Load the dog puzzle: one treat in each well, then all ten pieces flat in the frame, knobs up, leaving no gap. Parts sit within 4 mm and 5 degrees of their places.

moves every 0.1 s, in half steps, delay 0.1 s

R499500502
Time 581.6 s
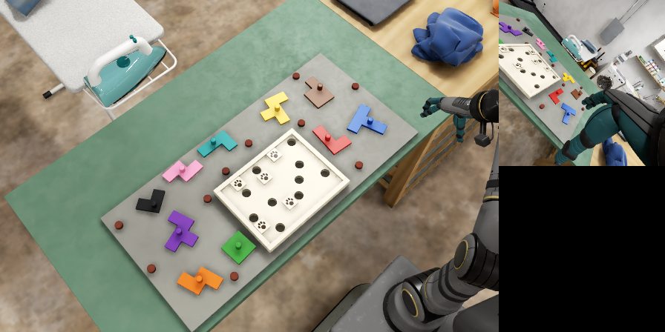C562 R605754410500600500430500571081t513490603i518589604m503590605e602730322

R499494502
R499482502e500482500
R499464502e500464500
R499448502e500450500
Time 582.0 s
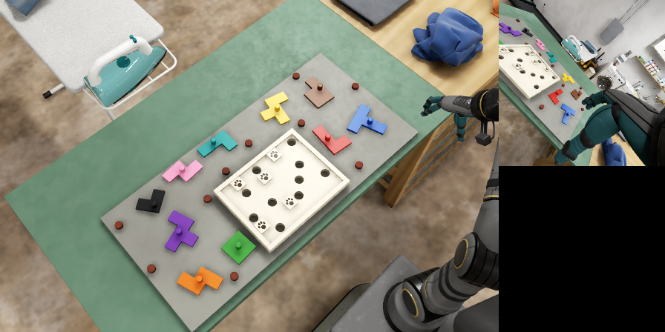C562 R605752410500600500430500571081t513490603i518589604m503590605e602730323

R499438502e499448504
R499440502e499448504
R499446502e499450502
R499452502e500450500
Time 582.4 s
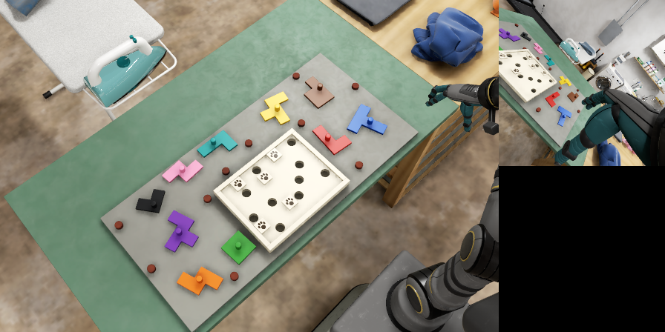C562 R605741410500600500430500571081t513490603i518589604m503590605e601721323

R499456502e501450498
R499466502e502452494
hold
hold
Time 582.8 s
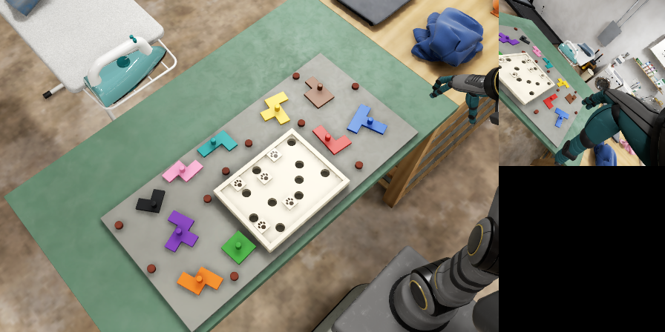C562 R605734410500600500430500571081t513490603i518589604m503590605e602712323

R497498501
hold
hold
hold
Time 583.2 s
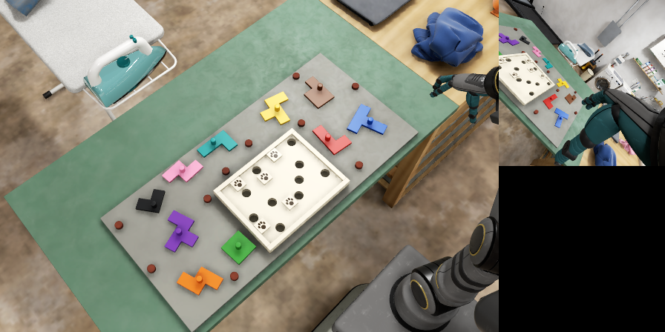C562 R604734410500600500430500571081t513490603i518589604m503590605e602710322

R499500502
Ri499500500m500493500
Ri497500500m500474495
Ri496500500m501456478
Ri496500500m502458461
Rm501475464
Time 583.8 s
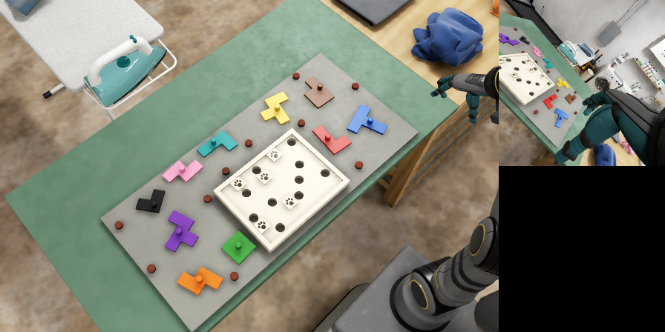C562 R605734410500600500430500571073t513490603i515589604m504561599e602710322

Rm500492480
Rm500498493
hold
B501501500
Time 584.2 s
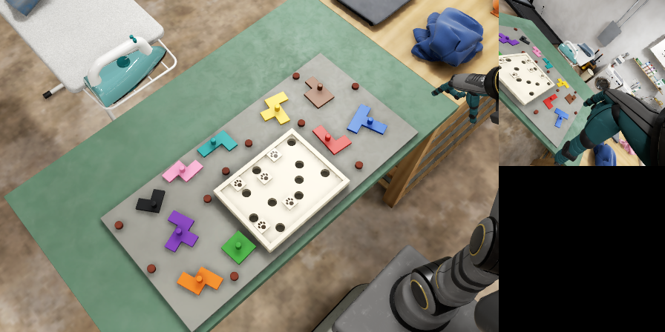C562 R605734410500600500430500571061t513489603i513589604m505537564e602710322

B504508499
B510519498
B517531496
B523541495
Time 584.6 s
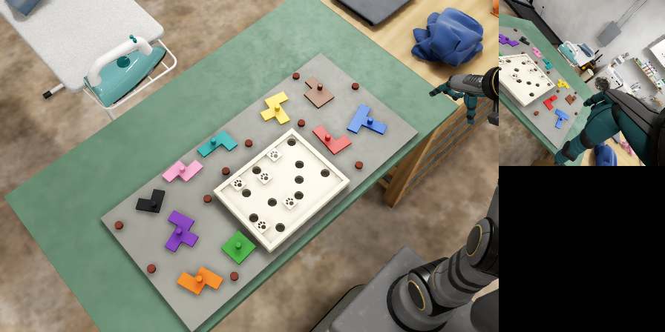C562 R602734409499600500430500572061t513489603i513589604m505536563e598710321

B527548494
B529552493
B529553493
B528550494
